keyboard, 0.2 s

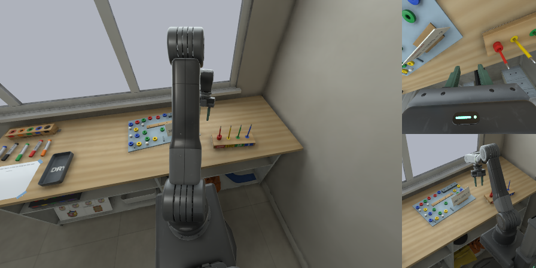R 13 601 646, -8 91 -41, 98 -1 -20, 42. Base. Head -11 49. Camera 764, 0 76 66, 100 0 0

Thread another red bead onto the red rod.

> a42 f11 w21 e7
